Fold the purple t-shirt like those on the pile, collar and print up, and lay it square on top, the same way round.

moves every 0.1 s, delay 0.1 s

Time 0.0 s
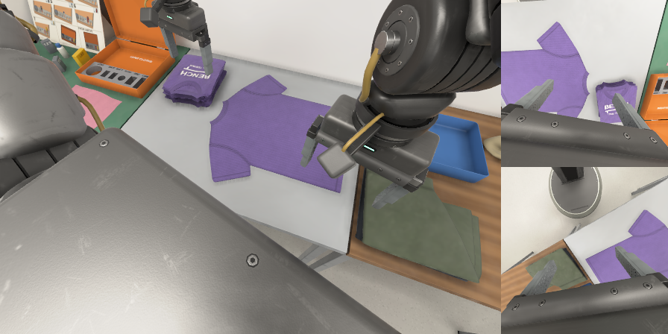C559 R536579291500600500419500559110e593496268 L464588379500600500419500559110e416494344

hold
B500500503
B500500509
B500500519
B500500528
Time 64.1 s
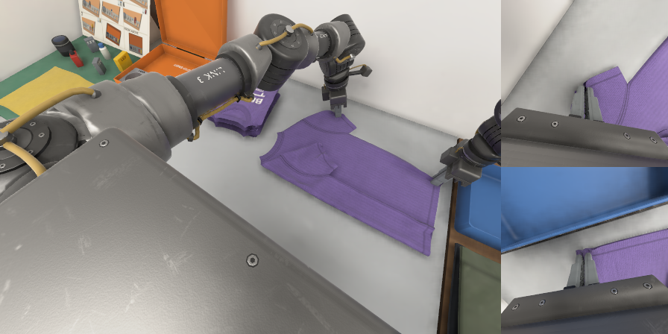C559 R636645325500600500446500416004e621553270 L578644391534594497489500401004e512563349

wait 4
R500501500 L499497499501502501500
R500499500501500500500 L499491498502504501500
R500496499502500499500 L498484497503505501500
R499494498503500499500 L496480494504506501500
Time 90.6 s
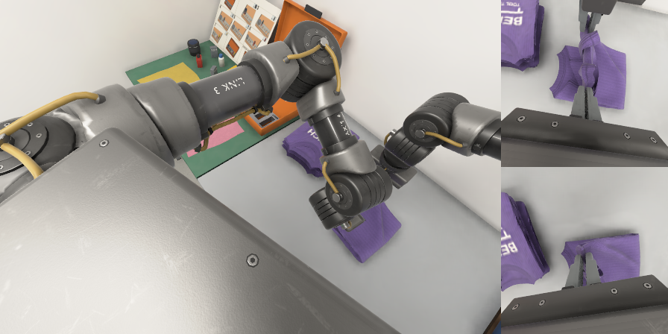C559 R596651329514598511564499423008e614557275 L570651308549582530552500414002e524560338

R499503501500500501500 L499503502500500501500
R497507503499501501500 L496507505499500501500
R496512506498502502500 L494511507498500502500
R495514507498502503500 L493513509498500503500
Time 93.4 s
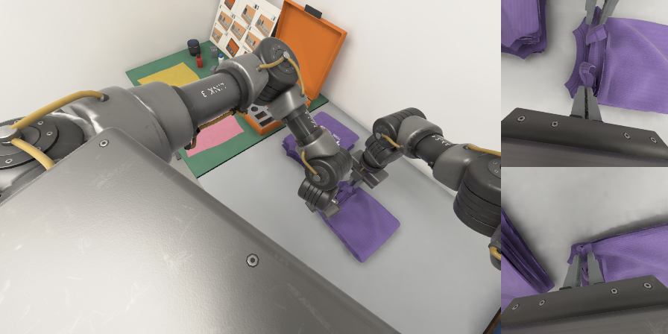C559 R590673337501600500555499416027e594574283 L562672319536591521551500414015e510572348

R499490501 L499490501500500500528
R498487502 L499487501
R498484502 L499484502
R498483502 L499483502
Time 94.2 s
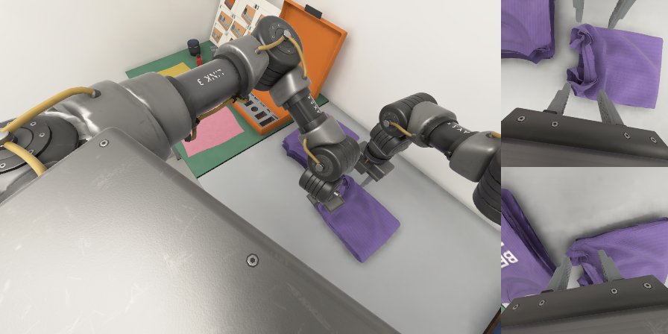C559 R589663338501600500555500416051e597567284 L561661320536591521551500414050e510563350

hold
hold
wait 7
L500499499
R501500498 L501499498 B501500502
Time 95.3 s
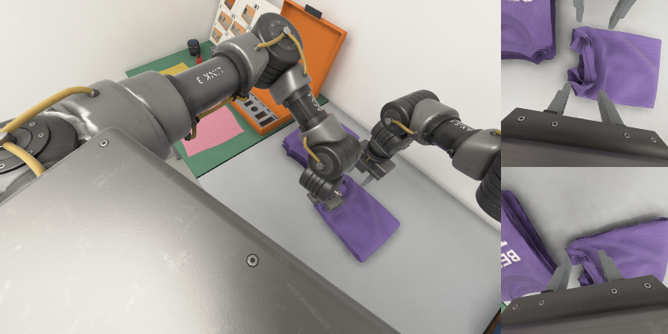C559 R589662338501600500555499416051e597567284 L561661320536591521551500414050e510563350

R501500495500501500500 L501499496500501500500 B502500506
R502500493 L501500494 B504500510
R501500491500501500500 L500501491500502500500 B506500515
R502500488500502500500 L501500489 B508500518
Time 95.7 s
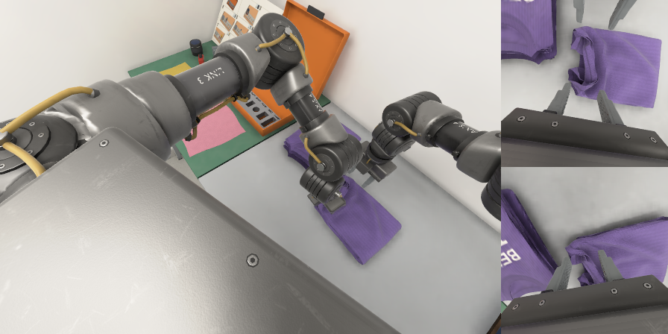C559 R590662336501600500554500416051e601567283 L561661318536591521550500413050e510563350

R503500485500503500500 L502500488500502500500 B508500520
R506500483499503500500 L504500486500503500500 B508500520
R507500481499503501500 L505500484500504500500 B508500520
R508499481500503501500 L506500485500504500500 B508500518
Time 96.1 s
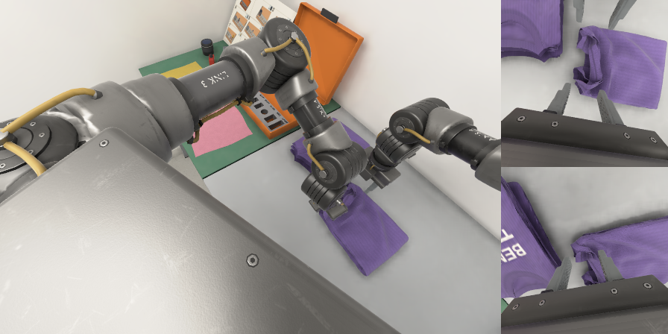C559 R591662330501600499551499414051e608567279 L562661313537591520547500412050e514564347

R509500482500504500500 L507500486500503500500 B507500516
R509500484500504500500 L507500487500503500500 B505500512
R508500487500503500500 L506500490500503500500 B503500507
R507499489500502500500 L506499492500503500500
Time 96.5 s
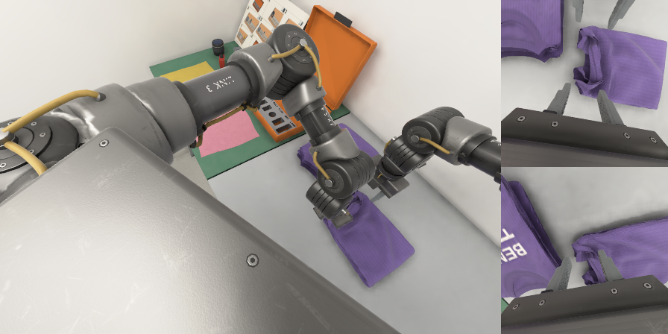C559 R595662323500600499546499411051e615567272 L565661307538591518543500410050e517565343

R507499491500502500500 L506499493
R506500494 L504500495500501500500
R503500497500501500500 L502500498500501500500e503497497
R501500499 L501500499
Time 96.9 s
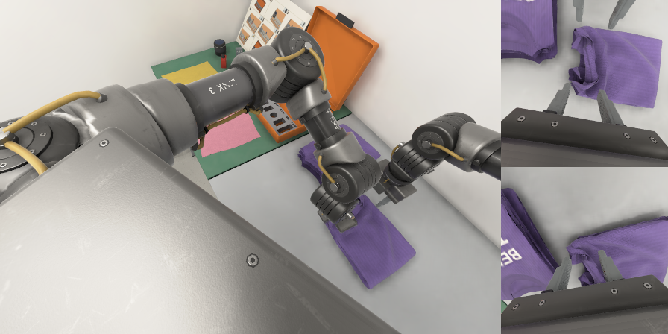C559 R597662320500600500544500410051e618567270 L567661305538591517540500408050e519564342

hold
L500500500
hold
hold
R502503493499500503462 L505503495500499500462
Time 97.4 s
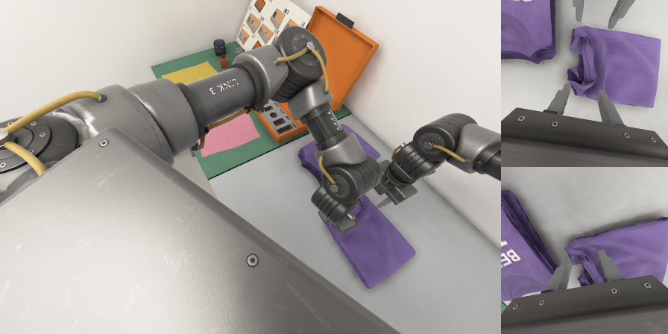C559 R598662320500600500544499410051e618567270 L567661305539591517540500408050e519564342

R503506487498500505500 L509506490
R505508483497500507500 L512508486500498501500
R505508483497500507500 L513508486
R505508482497500507500 L513507486500498501500
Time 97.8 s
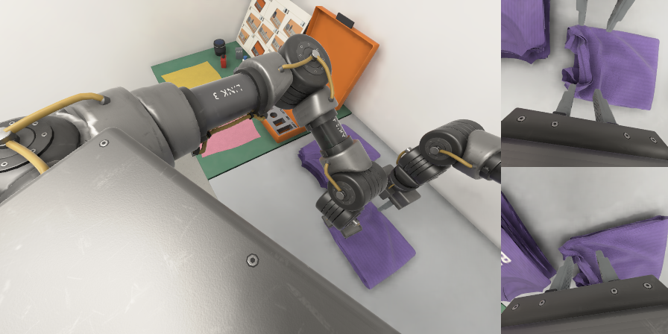C559 R599665315493600497544500410028e622570266 L571663301538591517542500409019e523567337

R503508483497500507500 L512507487e507514487
R504508483496500507500 L511507487499498500500e504518488
R503509485497500506500 L511508488e503517489
R503513489498500504500 L507513492500499500500
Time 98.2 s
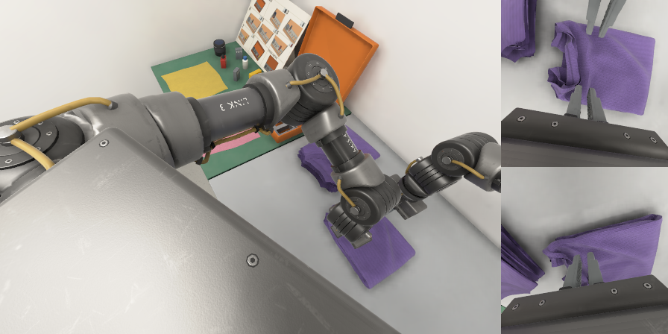C559 R601668308484598492544500410013e626572261 L576667296537591518544500410012e526573331

R501516495 L503516497
R500517499 L500517500
R499515501 L499514501e494516500
R499511501 L499511501e493517501
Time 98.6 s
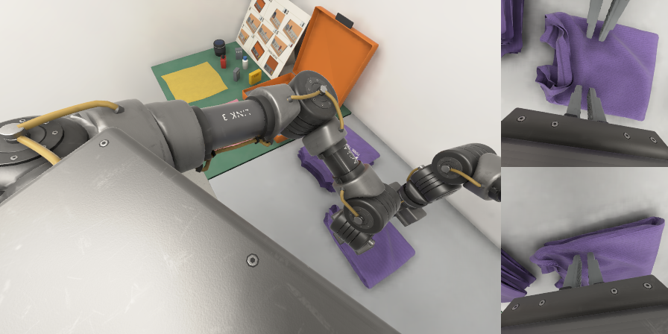C559 R601674306481598491544500410013e624577261 L577673295536591518544500410012e525579330

R500508501 L500509500e493515501
R500506500 L501506499e496509500
R500505499 L500504499
L500502500
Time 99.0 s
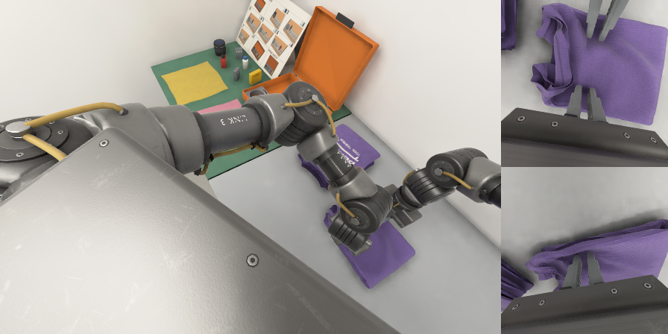C559 R601677307482598491544500410013e623578261 L577676295536591518544500410012e523583330

hold
hold
hold
R499501501500500500540 L499500501500500500540
R497501506500500500540 L497500506500500500540
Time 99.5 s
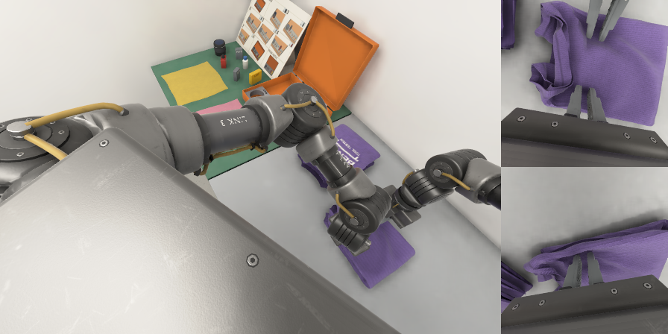C559 R601678307482598491544500410013e623578262 L577676295536591518544500410012e523583330

R494500512500500500540 L494500513500500500540
R492500515500500500540 L492500516500500500540
R492501515499500500540 L492500515500500500540
R493501513500500500540 L494500513500500500540
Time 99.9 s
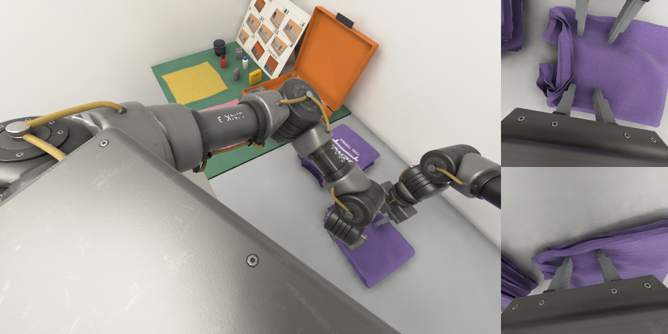C559 R599678311482598491544500410061e618579266 L575676299536591518544500410048e520582334

R494501512500500500536 L495500512500500500540
R495501510 L495500511500500500535
R495500509 L495500509
R498500506
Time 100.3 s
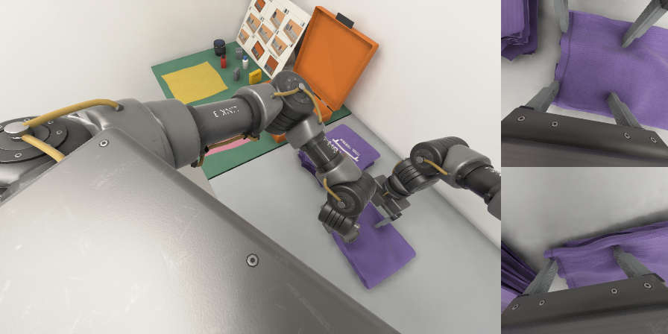C559 R596678316482598490544500410105e614579270 L573676304537591518544500410104e517581338

hold
hold
hold
hold
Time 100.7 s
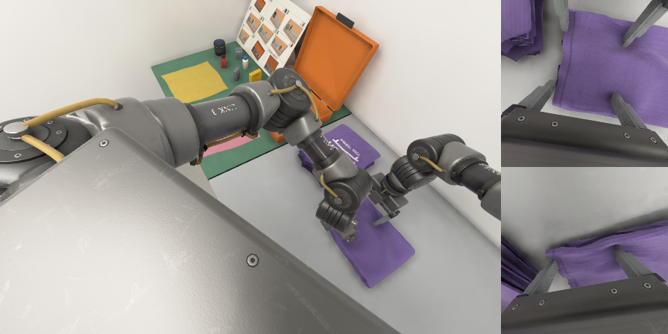C559 R596678317482598490544500410104e613579271 L572676305537591518544500410104e516581339

hold
R499494500 L500493501
R500487500 L500486500
R500482500 L501481500
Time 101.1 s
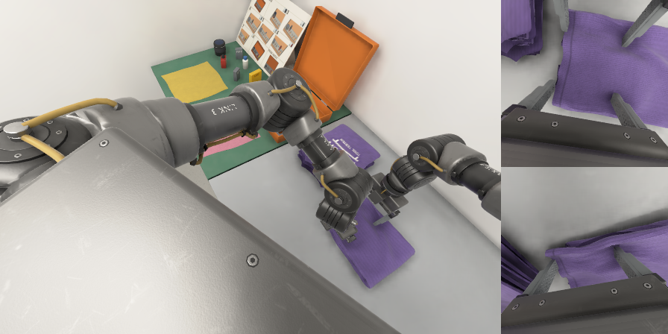C559 R596676317482598491544500410104e614577270 L572675305537591518544500410104e517580339

R500482500 L500482500
R500487500 L500488500
R500494500
hold
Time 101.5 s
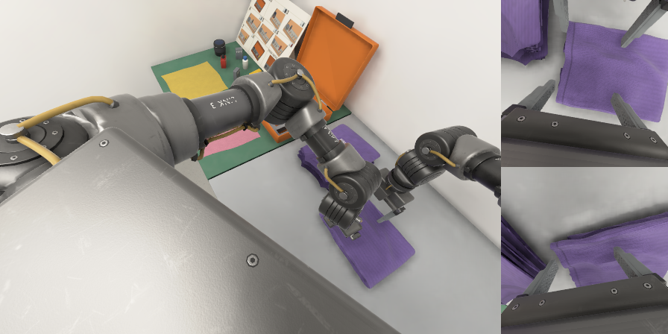C559 R596670317482598491544500410104e616574270 L572669305537591518544500410104e517576340

hold
hold
R501500501499500500460 L497501500498500503460
R501500503499500499460 L494502501495500506460
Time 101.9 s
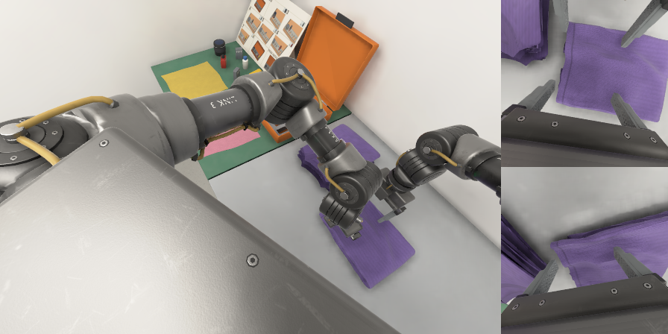C559 R596670317481598491544500410104e616574270 L572669305536591518544500410104e517576340

R502500504498500499460 L493502502494500508460
R502500504498500499460 L493502501493500508460
R502499504498500499460 L493502501493500508466
R502500503 L493503501494500508500
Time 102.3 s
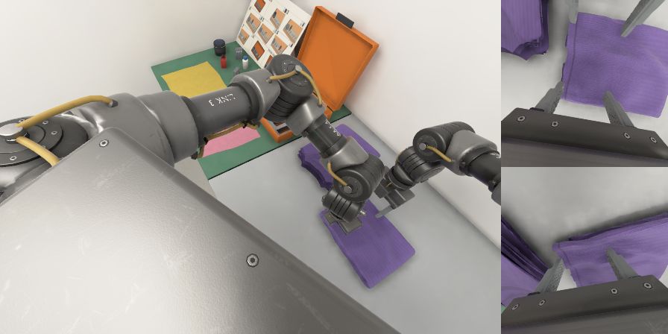C559 R597670318483598488544497410065e612574273 L570670305526596510544497410064e516576341

R501506502 L496508500
R500513500 L499513499499500502500
R500516499 L500516499
R500515500 L500514500
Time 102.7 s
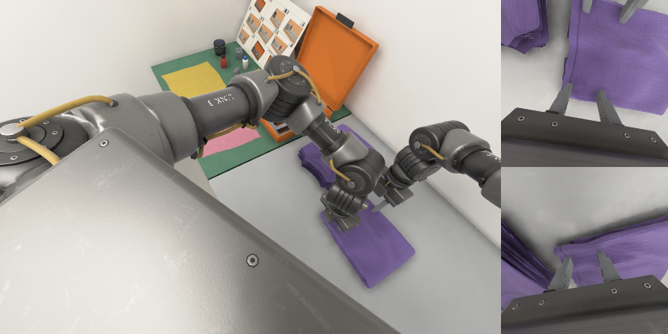C559 R597673319483598487544496410046e609577274 L568674305520598506544496411046e516578341

R500511500 L500511501
R500508500 L499508500
R500506500 L500506500
R499505500 L500505500
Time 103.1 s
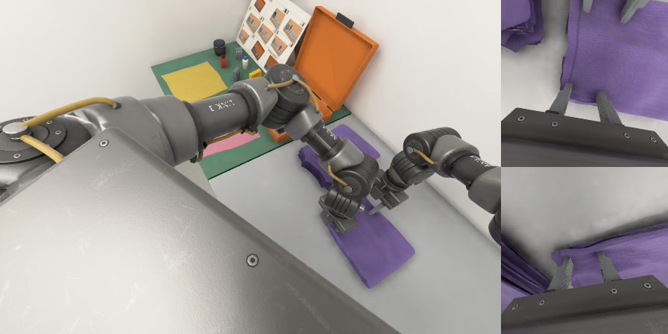C559 R597678319483598487544496410046e607579275 L568678306520598506544496410046e515581340

R500503500
hold
R500502500499500500500
hold
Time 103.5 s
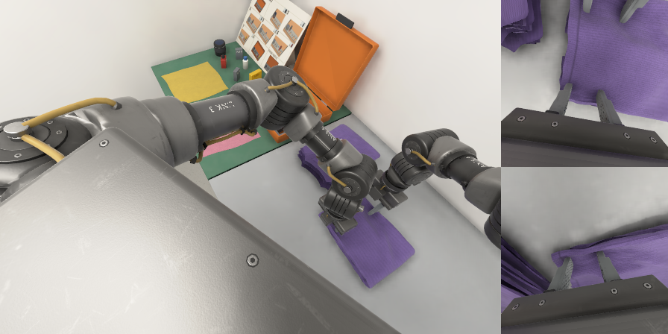C559 R598678319483598488544496410046e607579275 L568678306521598506544496410046e516581340

hold
hold
hold
R500502499500500500487 L500502500500500500487
R501502497 L501502498
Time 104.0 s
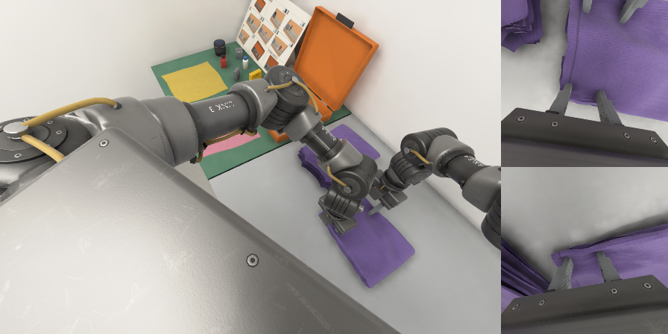C559 R597678319484598487544495410046e606579276 L568678306521598506544496410045e515581340

R502503495 L502503495
R502502495 L502503496
hold
hold
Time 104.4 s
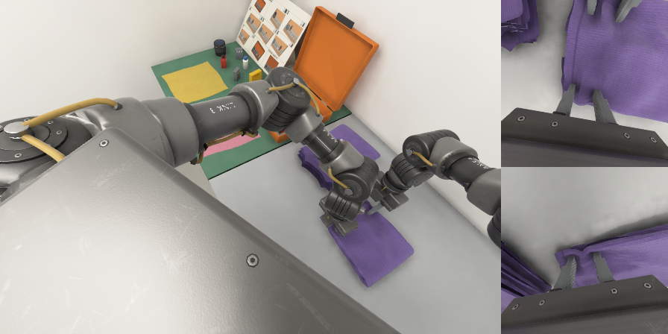C559 R598678318484598487544495410033e608579274 L569678305521598506544496410033e516581339

hold
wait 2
R502503497500500500490 L502502496500500500490
R503502495500500500490 L503502494500500500490
R503502495500500501490 L503502495500500501490
